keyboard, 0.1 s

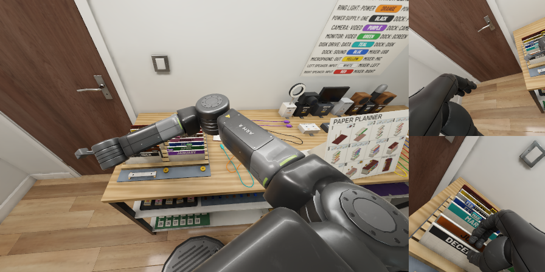R -274 471 365, -2 98 19, -8 -19 98, 9, tips 15 35 125, 24 59 125, 6 59 125, -10 40 66, -21 39 59. L -427 105 -19, 0 100 0, 50 0 -87, 96, tips 15 12 123, 21 -106 124, 4 -106 125, -13 -107 122, -28 -104 102. Base. Head -30 44. Camera 581, 1 71 70, 100 -2 0

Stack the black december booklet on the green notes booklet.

R> f3
